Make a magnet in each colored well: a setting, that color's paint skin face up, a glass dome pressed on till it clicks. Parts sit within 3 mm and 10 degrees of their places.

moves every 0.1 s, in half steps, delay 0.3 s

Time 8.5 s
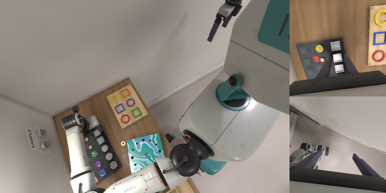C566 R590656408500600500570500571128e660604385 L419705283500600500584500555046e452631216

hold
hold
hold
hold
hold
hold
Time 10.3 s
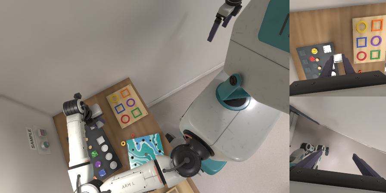C566 R590656408500600500570500571128e660603385 L430691297502600499585499553035e449628225

L558516569
L550526561500502497500
L534534540500504497500
L517534520
L506520508
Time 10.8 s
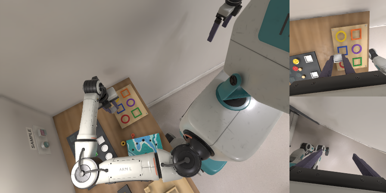C566 R590656408500600500570500571128e660603385 L446694316506600498586496550035e446629243

L501506501501500499500
hold
hold
L500510500
L503522500
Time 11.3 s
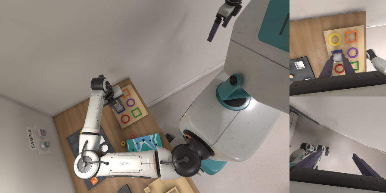C566 R590656408500600500570500571128e660603385 L449699319507600498587495549035e446631245

L503522500
L500516500
L497508500
L493504501501500501500
L496502501503500506500
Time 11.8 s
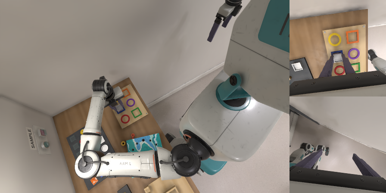C566 R590656408500600500570500571128e660603385 L449703319507600498587495549035e446633245

L500504500504500510500
L500504500501500510500
L501504499501500507500
hold
hold
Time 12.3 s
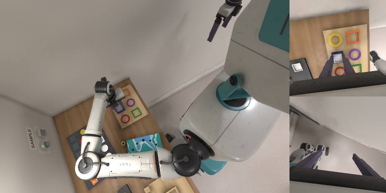C566 R590656408500600500570500571128e660603385 L449704319501600500587499549035e446633244

hold
L500500500500500500511
hold
hold
hold
L500498500
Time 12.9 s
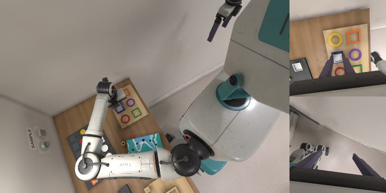C566 R590656408500600500570500571128e660603385 L449704319500600501587500549036e446633243

L500482500
L499466499500496500500
L492456494499478499500e499476499
L482454487499458499500
L463460475500442500500
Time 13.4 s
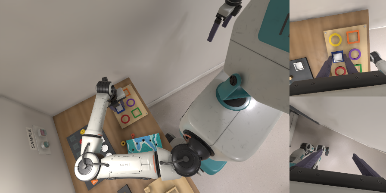C566 R590656408500600500570500571128e660603385 L448701319500600501587500550046e446632243

L446470463500432500500
L438480455500430500500
L435488455500430500500
L435496455500428500500
L435502455500428500500
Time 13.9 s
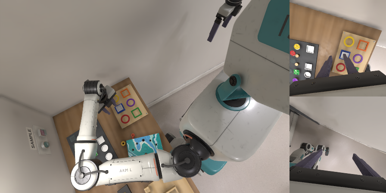C566 R590656408500600500570500571128e660603385 L437691311500600500548500588046e446628236

L433506453500428500500
L435510455500430500500
L442520459499434501500
L452528466499440501500e501502490
L467532479500452500500e500502497
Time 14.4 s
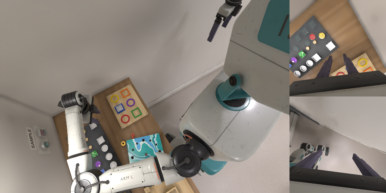C566 R590656408500600500570500571128e660604385 L419692299500600501482499598046e448629229

L483528489500466500500
L494518497499484501500
L500504500500496503500
hold
L500500500
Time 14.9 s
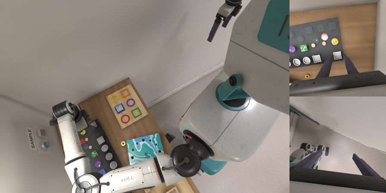C566 R590656408500600500570500571128e660604385 L411699293500600500445500584046e448630228

L497504500
L499524499
L501540499
L501532499
hold
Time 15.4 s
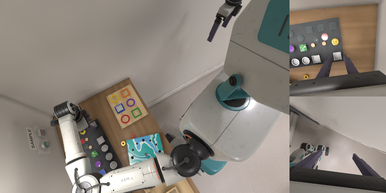C566 R590656408500600500570500571128e660603385 L411701293499600500445500584046e448630227

L500502500500498500500
L500500500500498500480
hold
hold
hold
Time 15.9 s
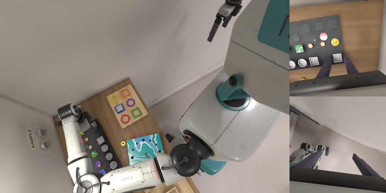C566 R590656408500600500570500571128e660603385 L412705293499600500445500583046e448632227

hold
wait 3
L500480500
L504460501
L520448506501502499500
L538446510
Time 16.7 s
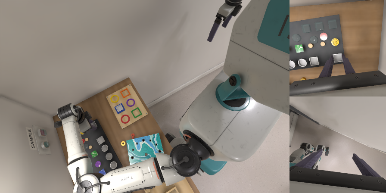C566 R590656408500600500570500571128e660604385 L412705293500600500445500583035e448631227

L565456520501502499500
L591470528503504497500
L605484531
L608494531503502497500
L606500532504504499500e500496508
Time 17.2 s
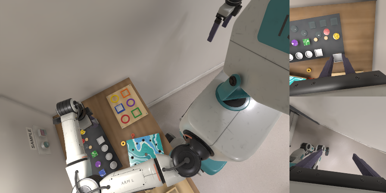C566 R590656408500600500570500571128e660603385 L423692296500600502446499584035e449628225

L606500532e496492516
L608502531503502497500
L606508532503504497500
L598516530503504497500
L585526525503502497500
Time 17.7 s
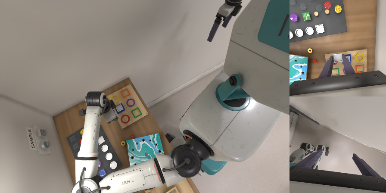C566 R590656408500600500570500571128e660603385 L452690305500600504448497586035e448628228

L558534518503502497500
L533534510
L513520504
hold
L500500500
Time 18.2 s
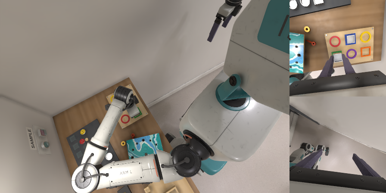C566 R590656408500600500570500571128e660603385 L474697311501600506451495587035e446631237

hold
L499502499
L499514501
L500524503
L500522503
L499516501
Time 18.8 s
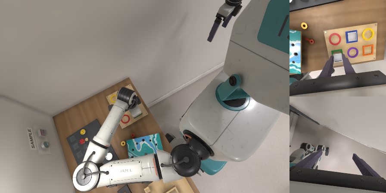C566 R590656408500600500570500571128e660604385 L474700311502600506450495587035e446632237

L499508496
L499504493
L500504494496500501500
L500504500492500503500
L499504501490500504500
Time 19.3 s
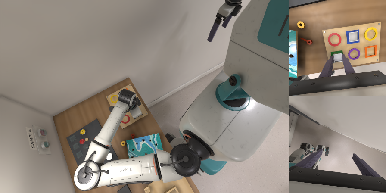C566 R590656408500600500570500571128e660604385 L474703311502600507451495587035e446633236

L500504503493500501500
hold
hold
hold
L500502500500500500511
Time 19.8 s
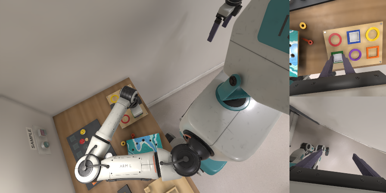C566 R590656408500600500570500571128e660604385 L474704311500600500451500587035e446633242

hold
hold
hold
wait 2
L500490500
L500474500e500482503
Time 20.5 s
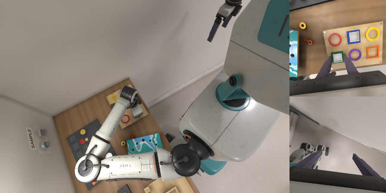C566 R590656408500600500570500571128e660604385 L474705311500600500451500587046e446633242

L494458492500510500500
L483448480500530500500
L465450459500548500500
L446462435500558500500
L435478421500564500500
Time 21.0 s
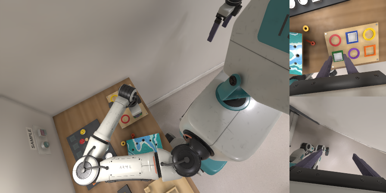C566 R590656408500600500570500571128e660603385 L473696309500600500460500592046e446629239

L429490415499568501500
L429498415499568501500
L429500415499566501500
L429502415499566501500
L429504415499568501500
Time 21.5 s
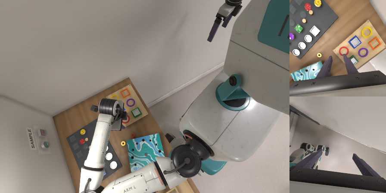C566 R590656408500600500570500571128e660604385 L455691289500600501518499598046e454628213

L432512421499566501500
L438522427499562501500
L450530442499552501500
L470534465499540501500
L486528486499524501500
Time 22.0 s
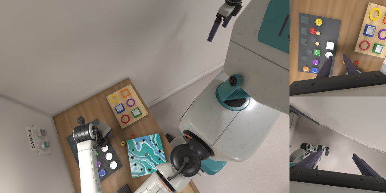C566 R590656408500600500570500571128e660604385 L436693267500600501571499570046e465628197

L496514496499510501500
hold
hold
L500522500
L500542500
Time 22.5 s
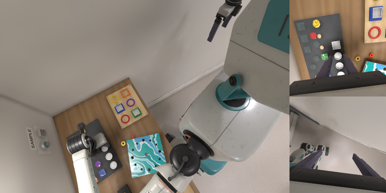C566 R590656408500600500570500571128e660604385 L432699262500600500584500554046e467629195

L501534501
hold
hold
L500500500500500500480
hold
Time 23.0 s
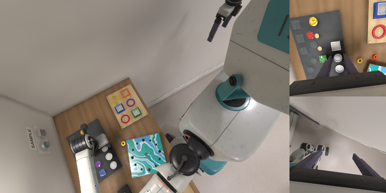C566 R590656408500600500570500571128e660603385 L432705262500600500584500555046e466629195

hold
hold
hold
hold
L500480500
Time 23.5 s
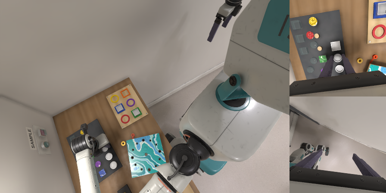C566 R590656408500600500570500571128e660603385 L432705262500600500584500555035e466629195

L500460503
L507448513
L520448528499502499500
L535458552496504499500
L547470575496504499500
Re500500500 L551484585497502497500e452494565
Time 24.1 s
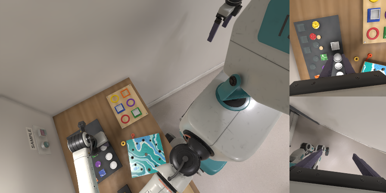C566 R590656408500600500570500571128e660603385 L434695265500600500584500554035e465629196

L554494585497502497500
L554500585497504497500
L554508585497504497500
L548518579
L543528568500502497500
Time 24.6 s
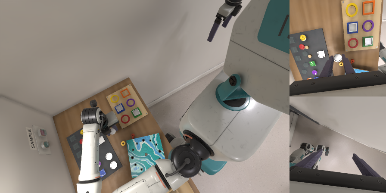C566 R590656408500600500570500571128e660603385 L448691287502600496586501551035e453628215

L528532545500502497500
L516532524499502499500
L506520508e497500511
hold
hold
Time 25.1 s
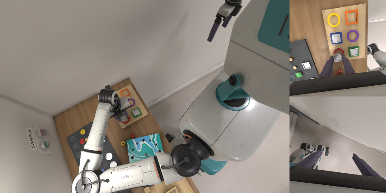C566 R590656408500600500570500571128e660603385 L458698302503600494587500550035e447631232

L500500500
hold
L500506500
L500518497
L501524496
L501520499
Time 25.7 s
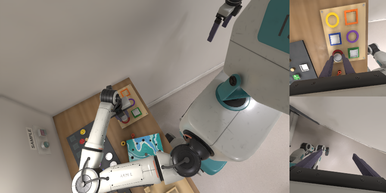C566 R590656408500600500570500571128e660603385 L458699302503600494587500550035e447630232

L500512503
L497504506
L496502504504500501500
L499504501507500504500
L500504500508500506500
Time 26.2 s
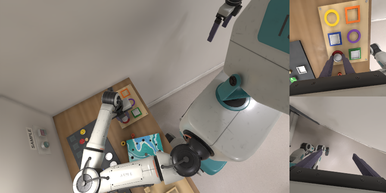C566 R590656408500600500570500571128e660603385 L458704302503600494587500550035e447632232

L501504499507500504500
L501502499504500501500
hold
hold
L500502500500500500511
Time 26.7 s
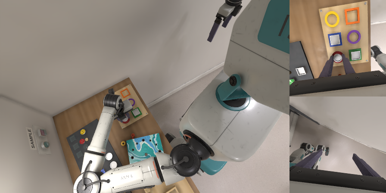C566 R590656408500600500570500571128e660603385 L458704302500600500587500550035e448632228

hold
hold
hold
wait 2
L500496500
L500482500
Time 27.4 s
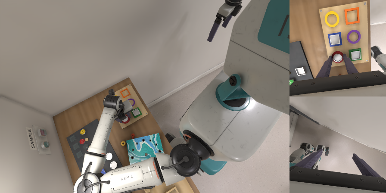C566 R590656408500600500570500571128e660603385 L458705302500600500587500550046e448632228

L499466499
L490454490
L479448479500498500500
L459456462
L441468446500496500500
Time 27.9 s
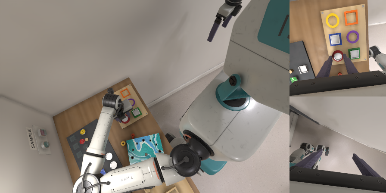C566 R590656408500600500570500571128e660603385 L457698301500600500587500550046e448630227

L432484438
L429494435500498500500
L431500434500496500500
L432508435
L436518442499498501500
